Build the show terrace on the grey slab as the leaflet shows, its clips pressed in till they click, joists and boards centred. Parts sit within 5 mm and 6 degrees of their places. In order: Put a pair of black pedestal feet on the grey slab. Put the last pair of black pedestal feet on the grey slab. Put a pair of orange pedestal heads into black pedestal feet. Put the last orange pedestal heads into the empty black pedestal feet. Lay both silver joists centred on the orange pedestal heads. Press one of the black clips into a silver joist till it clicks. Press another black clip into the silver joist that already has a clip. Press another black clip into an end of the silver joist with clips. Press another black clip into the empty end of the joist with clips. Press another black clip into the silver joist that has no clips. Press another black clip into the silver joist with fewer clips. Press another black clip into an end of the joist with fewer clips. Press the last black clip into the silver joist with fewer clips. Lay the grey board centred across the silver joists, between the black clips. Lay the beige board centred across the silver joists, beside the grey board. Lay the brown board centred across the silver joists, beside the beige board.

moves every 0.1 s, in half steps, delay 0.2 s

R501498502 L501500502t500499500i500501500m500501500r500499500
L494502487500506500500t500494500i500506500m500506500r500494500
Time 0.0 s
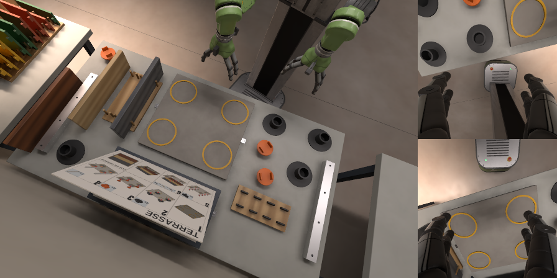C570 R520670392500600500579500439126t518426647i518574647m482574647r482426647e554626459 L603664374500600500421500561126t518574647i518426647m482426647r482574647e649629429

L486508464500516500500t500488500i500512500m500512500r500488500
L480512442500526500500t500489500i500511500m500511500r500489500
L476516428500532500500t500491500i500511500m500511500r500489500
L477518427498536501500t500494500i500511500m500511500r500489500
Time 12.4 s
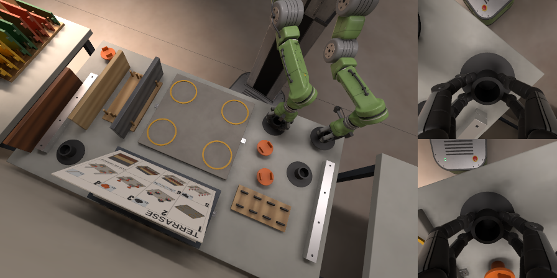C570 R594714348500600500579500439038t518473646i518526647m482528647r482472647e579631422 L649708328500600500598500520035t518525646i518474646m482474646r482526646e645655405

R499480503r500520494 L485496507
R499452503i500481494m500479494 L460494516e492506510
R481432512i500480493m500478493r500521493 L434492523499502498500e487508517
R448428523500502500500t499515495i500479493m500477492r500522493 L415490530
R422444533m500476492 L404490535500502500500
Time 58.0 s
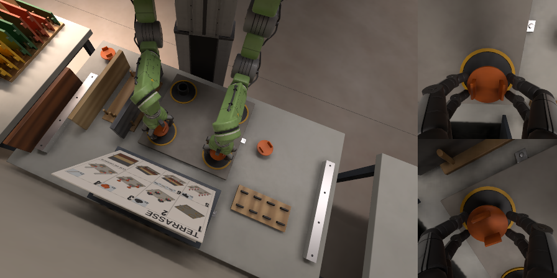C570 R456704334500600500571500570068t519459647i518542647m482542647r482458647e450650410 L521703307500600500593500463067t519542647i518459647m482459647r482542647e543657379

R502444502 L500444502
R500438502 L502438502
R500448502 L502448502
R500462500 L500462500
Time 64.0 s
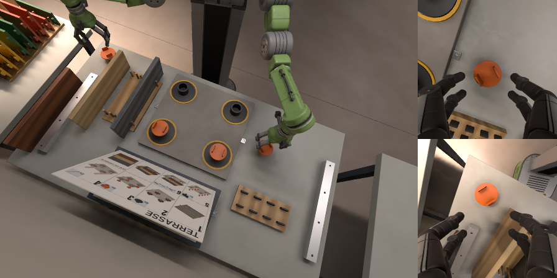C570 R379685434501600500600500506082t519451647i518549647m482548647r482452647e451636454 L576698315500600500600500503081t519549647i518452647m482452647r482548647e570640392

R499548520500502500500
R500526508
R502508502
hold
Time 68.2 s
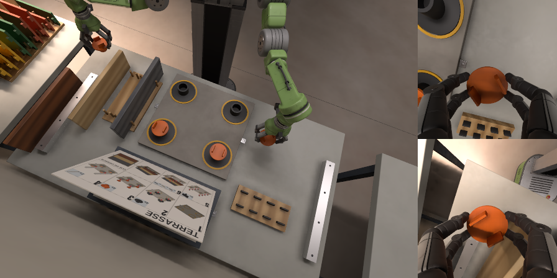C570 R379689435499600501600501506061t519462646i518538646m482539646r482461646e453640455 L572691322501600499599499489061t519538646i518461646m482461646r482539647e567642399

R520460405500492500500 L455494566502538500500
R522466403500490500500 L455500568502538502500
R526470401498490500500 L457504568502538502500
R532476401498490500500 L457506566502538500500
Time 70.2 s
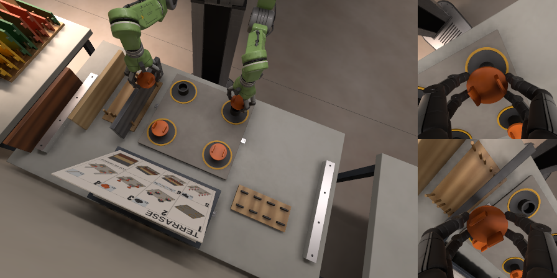C570 R450672376499600499588501548061t519462646i518538646m482539646r482461646e465634449 L544691362500600500562500422061t519538646i518461646m482461646r482539647e562650434

R592528546502492498500
R584540542500492498500
R572558537500494498500
R549562526502496498500
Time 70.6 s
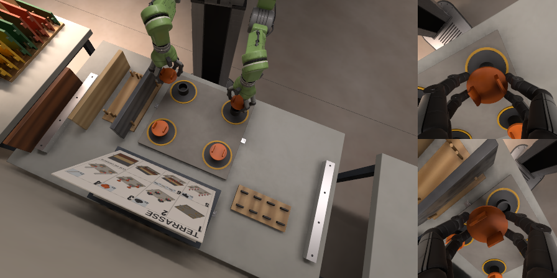C570 R468676384499600499585501553061t519462646i518538646m482539646r482461646e467637457 L544691362500600499562500422061t519538646i518461646m482461646r482539647e562650434

R525554515 L500500502
R508536506500498498500
R500516502
R498504502
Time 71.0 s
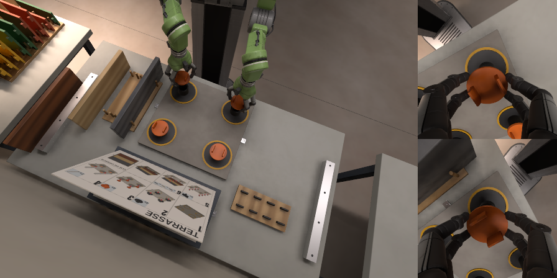C570 R479688389500600500583500556061t519462646i518538646m482539646r482461646e466645463 L544691362500600499562500422061t519538646i518461646m482461646r482539647e562650434

hold
hold
hold
R500500502
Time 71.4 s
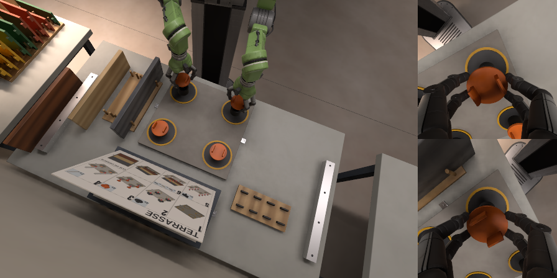C570 R479691389500600500582500557061t519462646i518538646m482539646r482461646e466646463 L544691362500600499562500422061t519538646i518461646m482461646r482539647e562650434

hold
hold
hold
R500518504 L502516504500502500500
R498538504 L504536506
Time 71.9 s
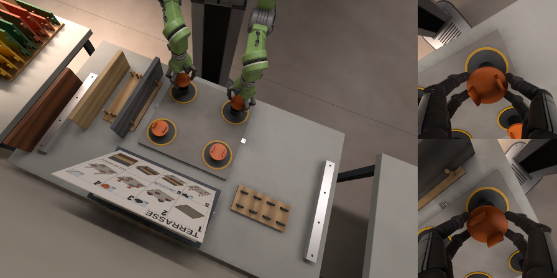C570 R479691389500600500582500557061t519462646i518538646m482539646r482461646e466646463 L544691362500600500562500422061t519538646i518461646m482461646r482539647e562650434

R498544502 L502542504
R500542502 L500540502
R500538502 L500536502
R500530502 L500528504500500500500
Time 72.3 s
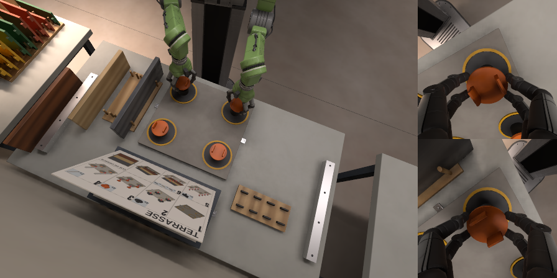C570 R479699390500600500582500557061t519462646i518538646m482539646r482461646e466649464 L544699362500600500561500421061t519538646i518461646m482461646r482539647e562653435

R500516504 L500514502
L500504502
hold
R500500502
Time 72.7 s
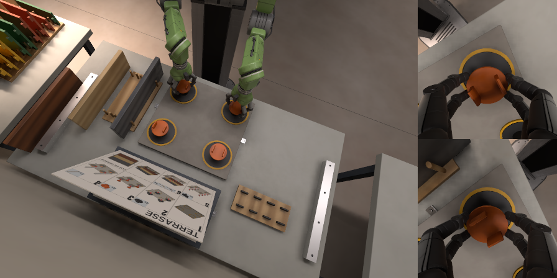C570 R479704390500600500582500557061t519462646i518538646m482539646r482461646e466651465 L544704362500600500561500421061t519538646i518461646m482461646r482539647e563655436

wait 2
Rt500506499i500492499m500491499r500509499 Lt500494499i500509499m500509499r500491499
R500498502t500499500i500499500m500499500r500500501 L500496502t500499500i500501500m500501500r500499500
Ri500501500m500501500r500499500 Lt500501500i500499500m500499500r500501500
Rt500499500i500501500m500501500r500499500 Lt500502500i500499500m500499500r500501500
Rt500498500i500502500m500502500r500498500 Lt500502500i500498500m500498500r500502500
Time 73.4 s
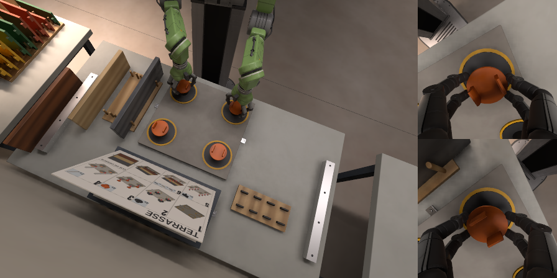C570 R479704390500600500582500557064t519460646i518539646m482540646r482459647e466651465 L544704362500600500561500421064t519539647i518460647m482459647r482541647e563655436

R500496502t500497500i500503500m500503500r500498500 L500494502t500503500i500498500m500497500r500503500
R500480502t500491500i500509500m500509500r500492500 L500480502t500508500i500492500m500492500r500508500
R500462502t500493500i500508500m500507500r500493500 L500464502i500493500m500494500r500506500
R500450502i500505500r500495500 L500450502
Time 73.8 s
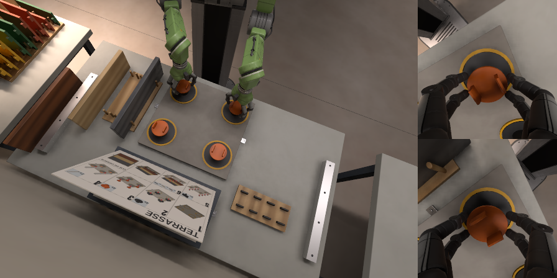C570 R479702390500600500582500557072t519456646i518543646m482544647r482456647e466650465 L544702362500600500561500421071t519544647i518456647m482456647r482544647e563654436

R500446502 L500444502
R500452502 L500452502t499500500m500499500r500501500
R500464502 L500466502
R500480502 L500480502
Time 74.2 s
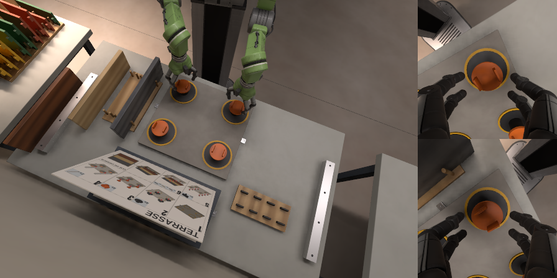C570 R479693390500600499582500557081t519451646i518548646m482548647r482451647e466648464 L544692362500600500561500421081t519548647i518452647m482452647r482548647e562651435

hold
hold
hold
hold
hold
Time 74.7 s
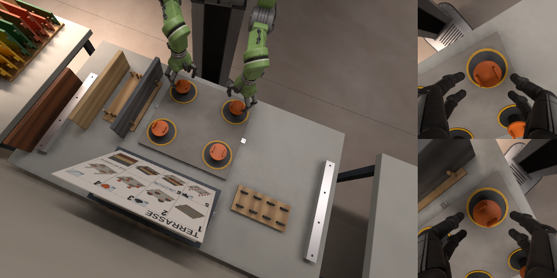C570 R479689390500600500582500557081t519451646i518548646m482548646r482451647e466646463 L544689362500600500561500421080t518548647i518452647m482452647r482548647e562649434

R500500502
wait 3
R490472498500502502500t499507500i500494500m500494500r500505500
R474446491500506502500t499513500i500489500m500489500r500511500
R447442478500512500500t500512500i500488500m500488500r500511500
R423452469500518500500t501500500i500499500m500499500r500501500
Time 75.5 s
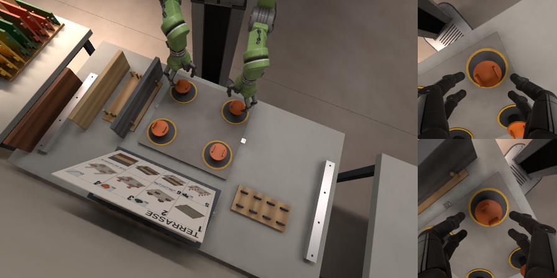C570 R477685389500600500583500556074t518455646i518545646m482546646r482454647e466645463 L544689362500600500561500421080t518548647i518452647m482452647r482548647e562649434

R408466464500522500500t500504499i500493499m500493499r500507499
R400478462500522500500t500502500i500498500m500498500r500503500
R396490466500522502500t500504500i500496500m500495500r500505500
R395494471498524502500t500504500i500494500m500494500r500506500
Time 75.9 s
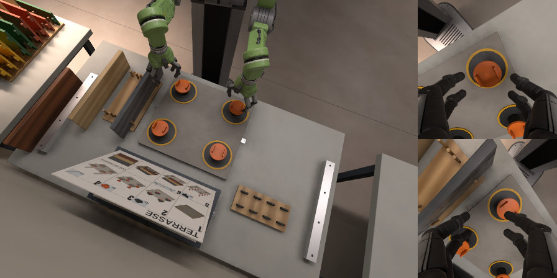C570 R460676382501600500590499544057t519463646i518536646m482537646r482463647e467638456 L544689362500600500561500421080t518548647i518452647m482452647r482548647e562649434

R393498479498526502500t500501500i500499500m500498500r500502500
R391498487500526502500
R392498495500526502500
R392500505498528502500
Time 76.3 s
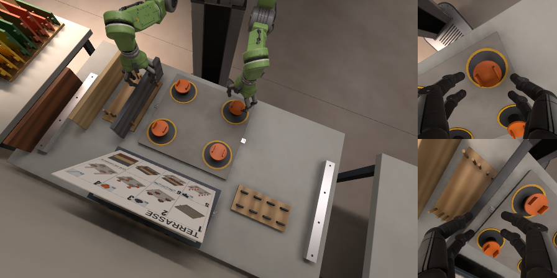C570 R434675376501600500597499524051t519466646i518533646m482533646r482467647e461636444 L544689362500600500561500421080t518548647i518452647m482452647r482548647e562649434

R393500517498528502500
R393498529500526502500
R398498540500526502500
R404500550500526502500
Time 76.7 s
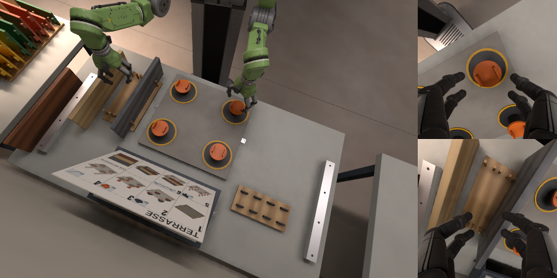C570 R413675377501600500600499507052t519466646i518534646m482533646r482467647e455636439 L544689362500600500561500421080t518548647i518452647m482452647r482548647e562649434

R408504558500526504500
R413510564500526504500
R417516568500524502500
R421524571500522502500
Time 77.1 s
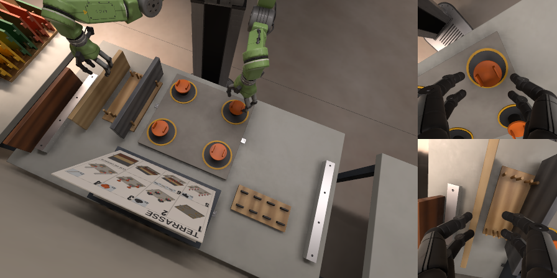C570 R389677390500600500599500484052t519466646i518534646m482533646r482467647e445636439 L544689362500600500561500421080t518548647i518452647m482452647r482548647e562649434

R427538571500522502500
R435550567500520502500
R448566554500516502500
R462576540500512502500
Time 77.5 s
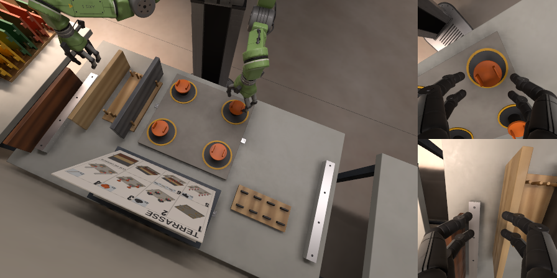C570 R373685405500600499595500468052t519466646i518534646m482533646r482467647e438640443 L544689362500600500561500421080t518548647i518452647m482452647r482548647e562649434

R479568523
R494550510500502502500
R500526504
R502508502
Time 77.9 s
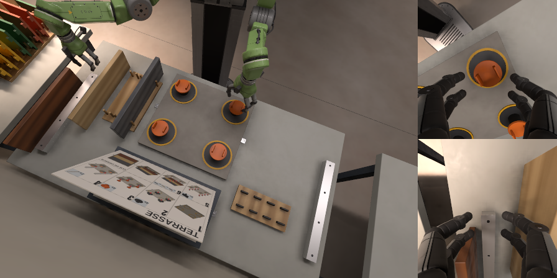C570 R367699411500600500593500463052t519466646i518534646m482533646r482467647e436645444 L544689362500600500561500421080t518548647i518452647m482452647r482548647e562649434

hold
R504500500
hold
hold
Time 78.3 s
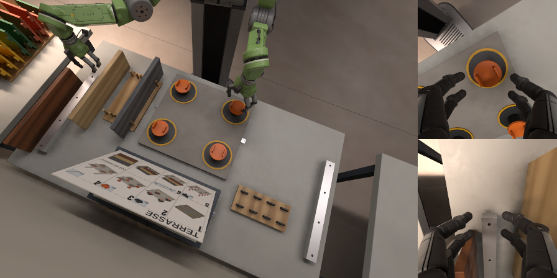C570 R367701411500600500593500463052t519466646i518534646m482533646r482467647e437645444 L544689362500600500561500421080t518548647i518452647m482452647r482548647e562649434

R502498502
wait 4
R504498500
hold
R502496502
hold
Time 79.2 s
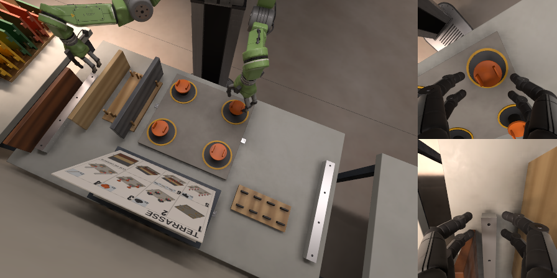C570 R367701411500600500593500463052t519466646i518534646m482533646r482467647e437645444 L544689362500600500561500421080t518548647i518452647m482452647r482548647e562649434

R502498502
R502502502
R504520500
R506540498500502500500
